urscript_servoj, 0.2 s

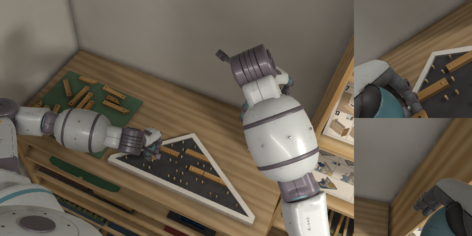R joints 109 16 -60 88 60 -107 60, 716 60 568, 0 0 -100, 100 0 0, 119, tips 21 -14 152, 30 130 154, 6 130 155. L joints 48 72 -53 127 33 -83 84, 557 379 86, 0 1 -100, -87 -50 0, 19, tips 21 -38 153, 34 -77 155, 9 -77 155. Torso joints 554. Base. Camera 54 -342 1391, 41 48 -78, 78 -62 3
servoj([1.8947, 0.2807, -1.0533, 1.5329, 1.0534, -1.8752, 1.0450]) # right
rq_move(0) # right
set_thumb([0.021, -0.014, 0.152]) # right
set_index([0.030, 0.130, 0.154]) # right
set_middle([0.006, 0.130, 0.155]) # right
servoj([0.8301, 1.2527, -0.9272, 2.2158, 0.5782, -1.4440, 1.4602]) # left
rq_move(215) # left
set_thumb([0.021, -0.038, 0.153]) # left
set_index([0.034, -0.077, 0.155]) # left
set_middle([0.009, -0.077, 0.155]) # left
set_torso([0.554])
set_base([0.000, 0.000, 0.0000])

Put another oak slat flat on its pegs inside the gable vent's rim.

servoj([1.8931, 0.2815, -1.0529, 1.5338, 1.0538, -1.8745, 1.0455]) # right
servoj([0.8830, 1.1128, -0.9669, 2.2103, 0.5322, -1.5505, 1.4564]) # left
rq_move(247) # left
set_thumb([0.022, -0.043, 0.152]) # left
set_index([0.034, -0.075, 0.154]) # left
set_middle([0.009, -0.075, 0.155]) # left
set_base([0.000, 0.000, -0.0001])
